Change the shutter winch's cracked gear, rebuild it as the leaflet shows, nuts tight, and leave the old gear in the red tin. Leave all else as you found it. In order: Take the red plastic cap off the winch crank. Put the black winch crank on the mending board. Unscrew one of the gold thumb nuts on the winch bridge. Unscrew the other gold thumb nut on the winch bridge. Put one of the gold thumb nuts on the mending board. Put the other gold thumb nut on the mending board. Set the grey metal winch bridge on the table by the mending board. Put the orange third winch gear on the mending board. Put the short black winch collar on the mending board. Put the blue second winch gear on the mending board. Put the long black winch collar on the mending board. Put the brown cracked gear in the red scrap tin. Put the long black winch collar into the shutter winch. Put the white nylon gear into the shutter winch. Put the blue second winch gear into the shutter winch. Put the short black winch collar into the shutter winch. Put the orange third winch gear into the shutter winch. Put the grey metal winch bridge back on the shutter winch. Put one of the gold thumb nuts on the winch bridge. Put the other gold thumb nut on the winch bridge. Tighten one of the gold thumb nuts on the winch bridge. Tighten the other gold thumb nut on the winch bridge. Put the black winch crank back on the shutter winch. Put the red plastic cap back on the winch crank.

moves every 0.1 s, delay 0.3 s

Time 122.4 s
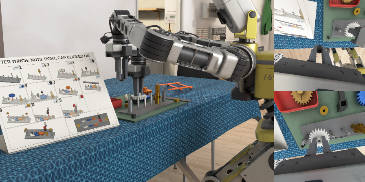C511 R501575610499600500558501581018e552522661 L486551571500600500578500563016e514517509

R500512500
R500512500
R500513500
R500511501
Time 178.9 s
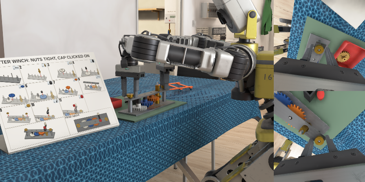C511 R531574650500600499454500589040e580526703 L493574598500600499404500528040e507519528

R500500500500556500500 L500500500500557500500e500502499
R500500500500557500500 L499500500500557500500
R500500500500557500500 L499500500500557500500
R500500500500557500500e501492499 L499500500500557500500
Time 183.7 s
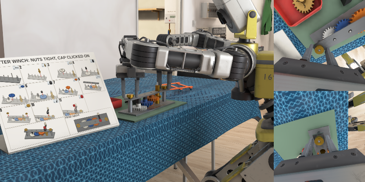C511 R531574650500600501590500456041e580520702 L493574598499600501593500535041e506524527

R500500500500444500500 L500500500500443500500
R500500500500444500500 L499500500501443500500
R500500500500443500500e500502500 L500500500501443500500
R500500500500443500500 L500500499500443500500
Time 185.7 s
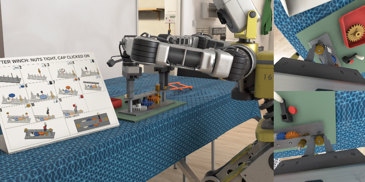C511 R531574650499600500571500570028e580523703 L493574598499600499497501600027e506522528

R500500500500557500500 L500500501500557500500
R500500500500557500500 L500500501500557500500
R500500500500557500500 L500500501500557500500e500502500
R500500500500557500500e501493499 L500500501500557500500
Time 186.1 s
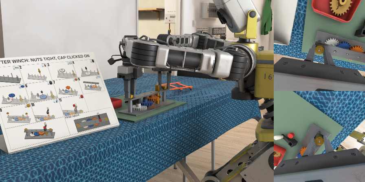C511 R531574650500600500600500494028e580521702 L493574598499600501573500568027e506524527

R500500500500558500500 L500500501500557500500
R500500500500559500500 L500500501500558500500
R500501500500554500500 L500500500500555500500
R500501500500534500500 L500500500500536500500
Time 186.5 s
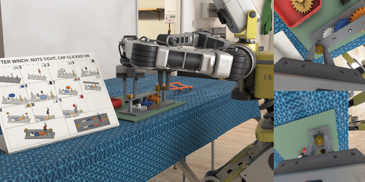C511 R531574650500600501563500423029e580519702 L493574598500600501600500493027e506525527

L500500500500515500500
R500500500500504500500
hold
hold
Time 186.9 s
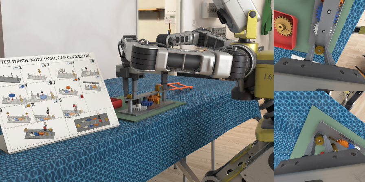C511 R531574650500600500507500400027e580518702 L493574598501600501578500437029e506527527

R500500500500524500500e501494499 L500500500500523500500e500498500
R500500500500545500500 L500500500500544500500
R500500500500554500500 L500500500500553501500
R500500500500552500500 L499500500500550501500
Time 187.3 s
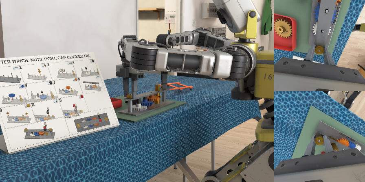C511 R531574650500600500495500400029e581517702 L493574598501600501569500427029e506526527

R500500500500533500500 L500500500500533500500
R500500500500513500500
L500500501500503500500
hold
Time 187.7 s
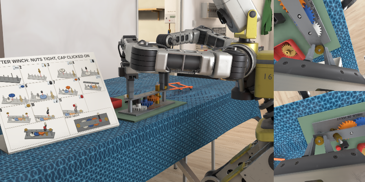C511 R531574650500600500436500423027e581515701 L493574598501600500511500401029e505528528

R500500500500502500514 L500500500500501500512
hold
R500500500500501500500
hold
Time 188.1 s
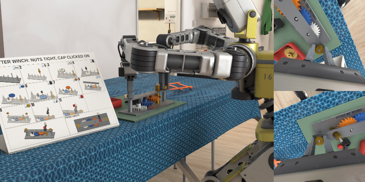C511 R531574650500600500434500425039e581515701 L493574598501600500509500400029e505528528

hold
hold
hold
R500495500 L500495500e501493499
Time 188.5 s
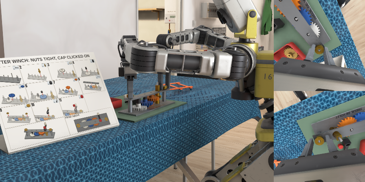C511 R531574650500600500433500425041e581515701 L493574598501600500509500400041e505528528

R500489500 L500488500e501491500
R500480500 L499477498
R499475500500497500500 L498469494
R491477497500483500500 L496464486
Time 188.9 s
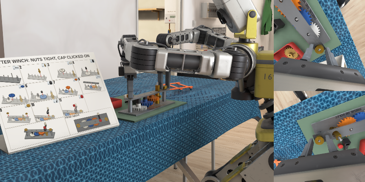C511 R531572650500600500433500425041e581514701 L493572598501600500509500400041e506526528

R483483495500467500497e488495489 L494465477
R477490493500454500500e483500486 L491471468500500501500e508487476
R475495493500446500500e481505486 L490477463e512485471
R474500493500442500500e480509485 L490485461e512490470
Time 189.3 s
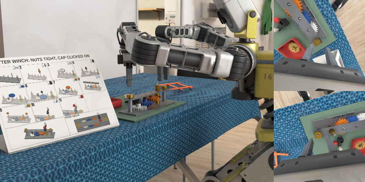C511 R527563649501600500453500411040e579511698 L491558592501600500509500400041e507521525

R473502492500441500500e480509485 L490493463e511498472
R473504492499442501500e481509484 L492499472
R474507492499442501500 L495502482
R475510493500441501500 L498502492
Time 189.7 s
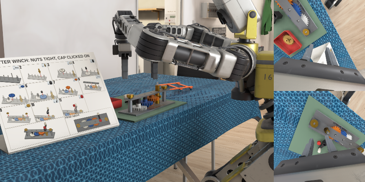C511 R516562645501600500533500406038e571514692 L487551577500600500509500400041e512517512

R476512493500441500500 L499501497
R479515494500441500500
R481518495500442501500
R486520496500442501500
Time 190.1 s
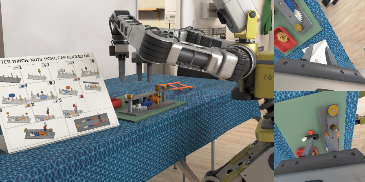C511 R505566642501600500593499463038e563519684 L486551572500600500509500400041e513518509

R490521497500442500500
R495517499500448500500
R498512499500458501500
R499506500500475501500
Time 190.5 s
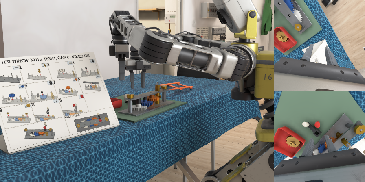C511 R499574640501600500589499546038e559525680 L486551572500600500509500400041e513518509

hold
hold
hold
R501511500499499500500
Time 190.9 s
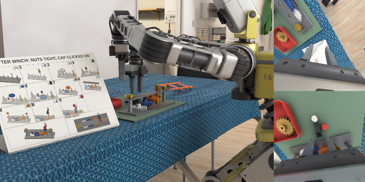C511 R498577640500600500564500577038e558527680 L486551572500600500509500400041e513518509

R501521500
R500524500
R500519500
R500514499
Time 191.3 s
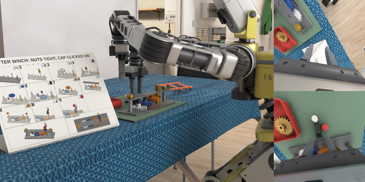C511 R499582640500600500563500578038e559529680 L486551572500600500509500400041e513518509

R500509500
R500505500
hold
hold
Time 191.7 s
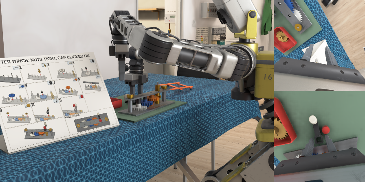C511 R498588640500600500563500578038e559532680 L486551572500600500509500400041e513518509

R500500500500500499462
hold
R500500500500500500500
hold
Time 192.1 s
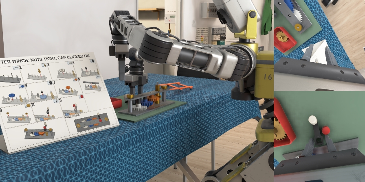C511 R498589640500600500563500578027e558533680 L486551572500600500509500400041e513518509

R500500500
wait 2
R500494500
R500487500
R501476500502499503500
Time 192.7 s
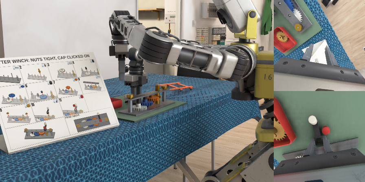C511 R499589640500600500563500578023e558533680 L486551572500600500509500400041e513518509

R503467500504499505500
R509461500506499507500
R517460500507499508500
R527464499507499509500e517473516
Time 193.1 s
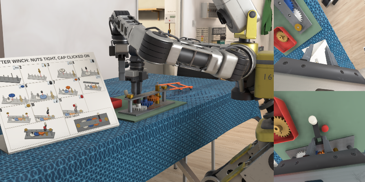C511 R499579640496600502562500578023e559527681 L486551572500600500509500400041e513518509

R534470497506499509500
R537480497506499508500
R536488497507500508500
R528496498506500507500
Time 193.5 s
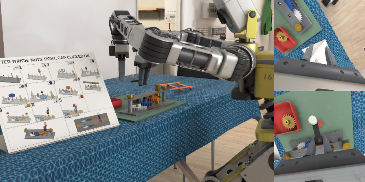C511 R510564640483598512561501579023e566517687 L486551572500600500509500400041e513518509

R518501499505499506500
R508502500
hold
hold
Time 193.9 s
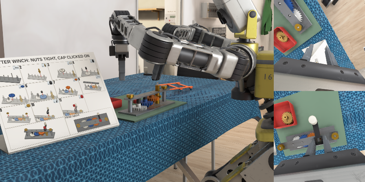C511 R522561639472594520560501580023e571513691 L486551572500600500509500400041e513518509

R500502500501501500500
R499505500
R499508500
R499510500
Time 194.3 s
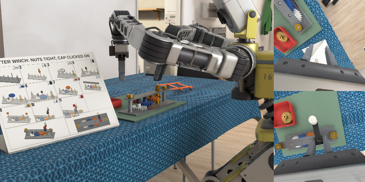C511 R522562639471593521560500580023e571512691 L486551572500600500509500400041e513518509

R500511500
R500511500
R500511500
R500510500
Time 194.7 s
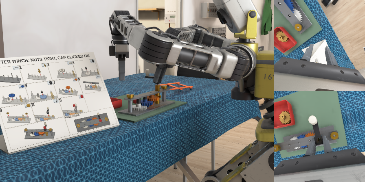C511 R522566639471593522561500580023e570514691 L486551572500600500509500400041e513518509

R500511500
R500511500
R500509500
R500507500
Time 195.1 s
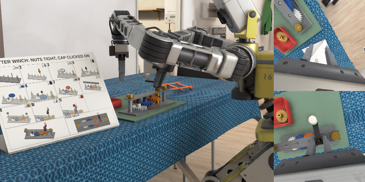C511 R522570639471593522561500579023e569517692 L486551572500600500509500400041e513518509

hold
hold
R500501500500500500515
hold
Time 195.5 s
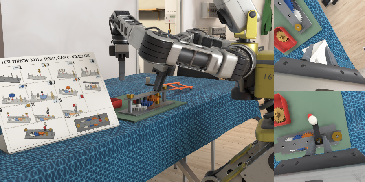C511 R522573639471593522561500580023e569518692 L486551572500600500509500400041e513518509

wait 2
R500499500
R500494500
R500488500
R500480500
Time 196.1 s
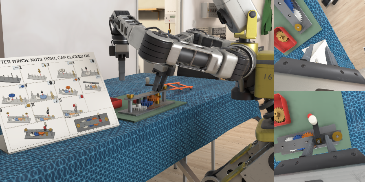C511 R522573639471593522561500580038e569518692 L486551572500600500509500400041e513518509

R499473501
R493465503498502499500
R486461506495505497500
R474470511494506495500
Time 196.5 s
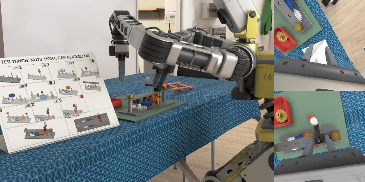C511 R522567639471593522561500580038e570514691 L486551572500600500509500400041e513518509

R465485516493507494500
R462506517493508494500
R464523516493508494500
R471537512493508494500
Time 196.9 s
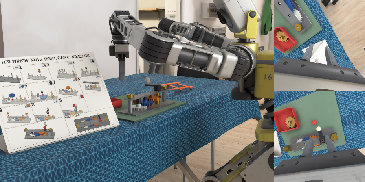C511 R514553642478596517566502575038e569511689 L486551572500600500509500400041e513518509

R479543509494508494500
R488545506494508495500
R494543503494508494500
R498533501495507494500
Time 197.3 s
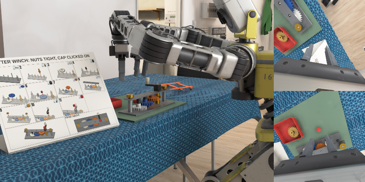C511 R500564648489599508575503566038e563520685 L486551572500600500509500400041e513518509

R499522499496506496500
R500511499498504498500
hold
hold
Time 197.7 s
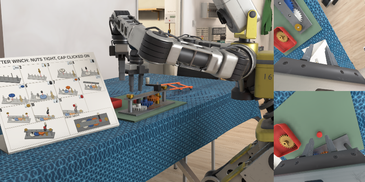C511 R497579649498600501582501557038e561528684 L486551572500600500509500400041e513518509

hold
R500509500
R500517500
R501520500
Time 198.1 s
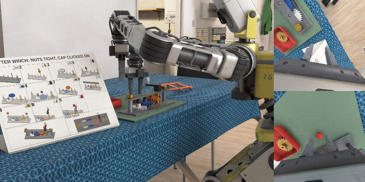C511 R498581649499600500583500555038e561529684 L486551572500600500509500400041e513518509

R500516500
R500512500
R500508499
hold
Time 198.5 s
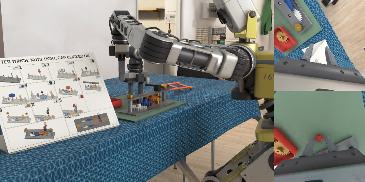C511 R498588649499600500583500555038e561533684 L486551572500600500509500400041e513518509

R500501500
R500500501500500499462
hold
hold
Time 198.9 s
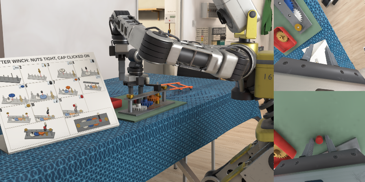C511 R498591649499600500583500555038e561534684 L486551572500600500509500400041e513518509

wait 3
R500494500
R500486500
R500475500
R500467500
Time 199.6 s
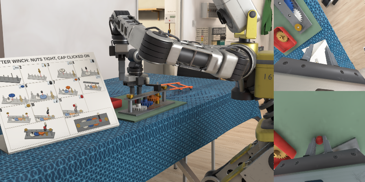C511 R498590649500600500583500555023e561533684 L486551572500600500509500400041e513518509

R499458500
R501453499500499500500e501474496
R509450496500496500500e506472500
R519453492500492500500
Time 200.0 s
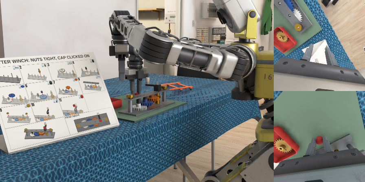C511 R498579649500600500583500555023e561527683 L486551572500600500509500400041e513518509

R532465486500489500500
R542479481500487499500
R545497481500486499500
R540511483500486499500
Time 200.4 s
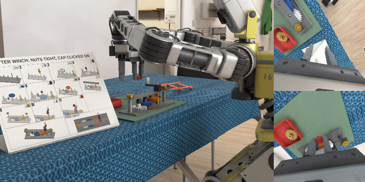C511 R503559647499600500579500562023e564517685 L486551572500600500509500400041e513518509

R526519489499488499500
R513519494499490499500
R504512498500494500500
R501505499500498500500
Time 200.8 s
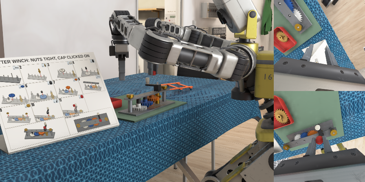C511 R521558639500600500564500577023e569518691 L486551572500600500509500400041e513518509

hold
R500500500
hold
R499502500
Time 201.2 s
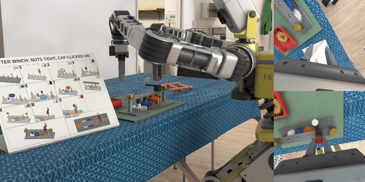C511 R522563638500600500559500581023e569520692 L486551572500600500509500400041e513518509

R499504501
R500507501
R500508500
R500508500
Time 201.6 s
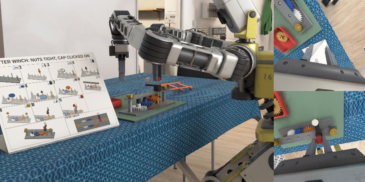C511 R522563638500600500559500581023e569520692 L486551572500600500509500400041e513518509

R500507500
R500508500
R500509500
R500512500
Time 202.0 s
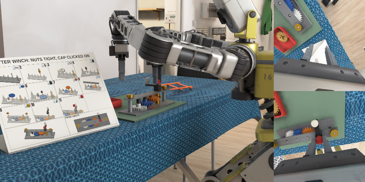C511 R522566639500600500559500581023e569522693 L486551572500600500509500400041e513518509

R500515500
hold
hold
hold
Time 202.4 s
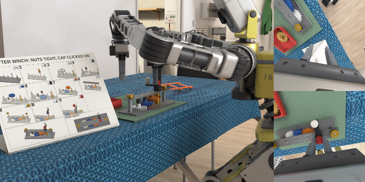C511 R522567638499600500559501581023e569522693 L486551571500600500509500400041e513518509

R500509500
R500505500
R500502500
R500499500
hold
R500498500
